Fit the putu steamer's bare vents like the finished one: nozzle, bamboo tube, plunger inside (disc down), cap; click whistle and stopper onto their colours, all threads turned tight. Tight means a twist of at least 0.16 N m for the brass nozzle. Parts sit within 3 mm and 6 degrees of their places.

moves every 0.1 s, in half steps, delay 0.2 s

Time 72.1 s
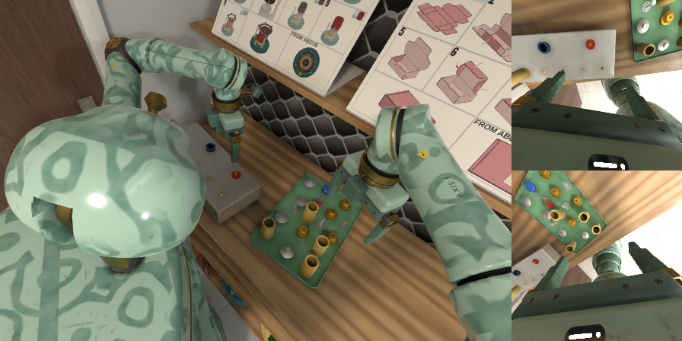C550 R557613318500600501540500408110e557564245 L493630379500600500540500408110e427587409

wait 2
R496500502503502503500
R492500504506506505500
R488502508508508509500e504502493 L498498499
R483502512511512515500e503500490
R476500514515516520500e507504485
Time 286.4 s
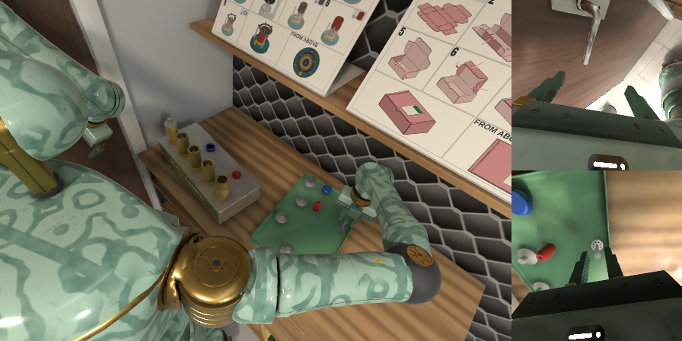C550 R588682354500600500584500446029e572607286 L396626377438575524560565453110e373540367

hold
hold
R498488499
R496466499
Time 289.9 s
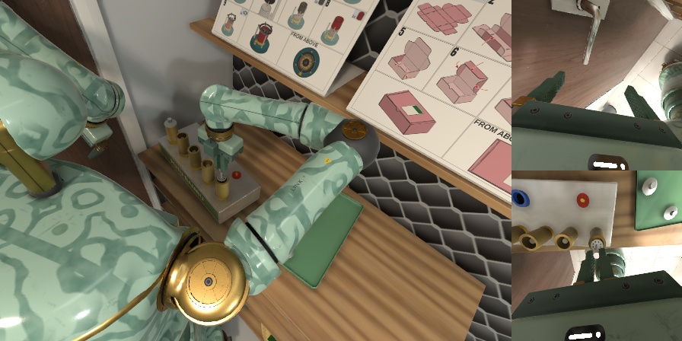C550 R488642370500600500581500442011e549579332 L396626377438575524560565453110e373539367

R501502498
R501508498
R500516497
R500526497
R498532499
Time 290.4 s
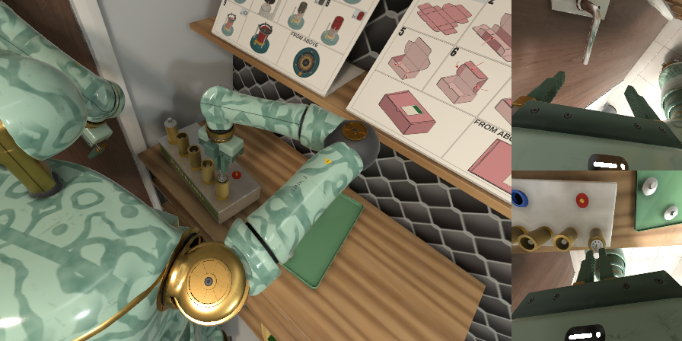C550 R489644370500600500581500442011e550580331 L396626377438575524560565453110e373539367

R500534500
R500532500
R500524497
R500514497
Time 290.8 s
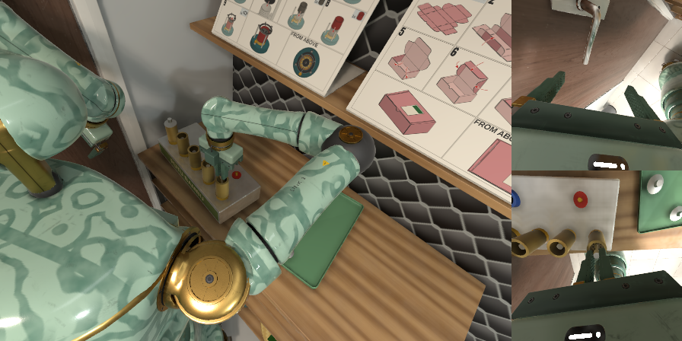C550 R489651370500600500581500442011e550584333 L396626377438575524560565453110e373539367

hold
hold
hold
R500500500500500500512
hold
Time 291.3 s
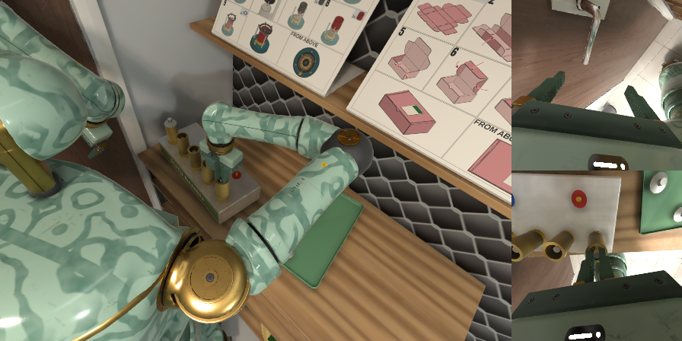C550 R489653369500600500581500442011e550586333 L396626377438575524560565453110e373539367

hold
hold
R504486498
R511466496
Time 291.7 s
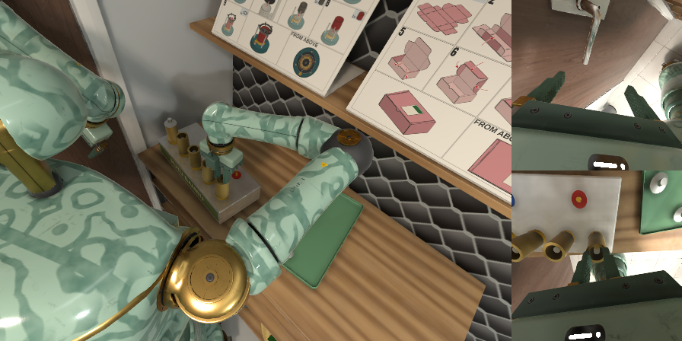C550 R489654370500600500581500442023e550586333 L396626377438575524560565453110e373539367

R538460492500502500500
R574474486500506500500e548502441
R599500481500510500508
R603526479498514499500
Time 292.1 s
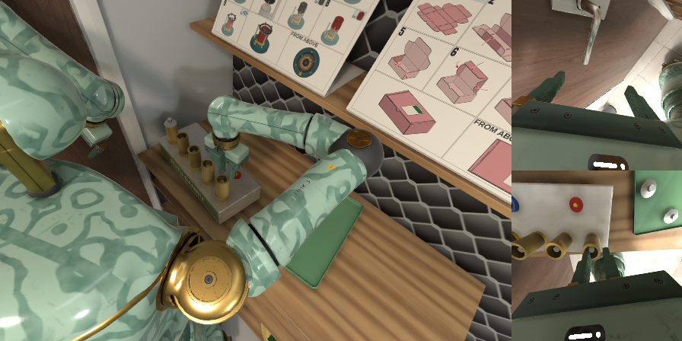C550 R497647368500600501580501440023e556584326 L396626377438575524560565453110e373540367

R599542481498516499500
R596554481500518500500
R593560481500516500500
R591564481498512499500
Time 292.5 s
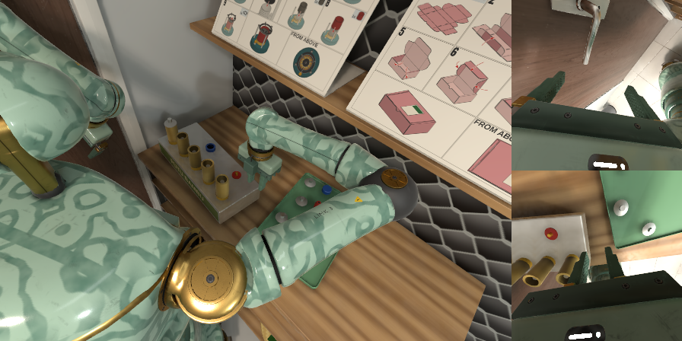C550 R519655364499600500573501431031e566592310 L396626377438575524560565453110e373540367

R579570482
R560574487501502498500
R538566492
R517546496
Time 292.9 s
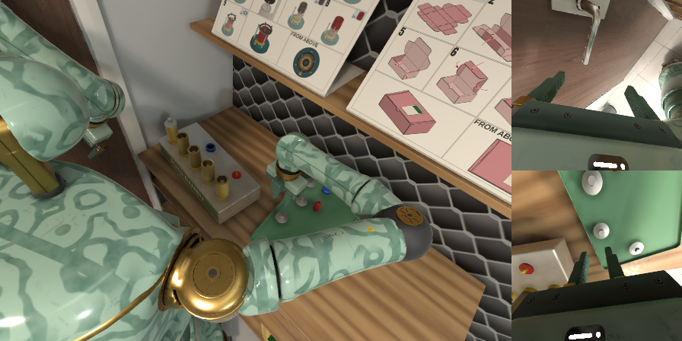C550 R535669361499600500569500428031e570598301 L396626377438575524560565453110e373540367

R504524498
R497508500
hold
hold
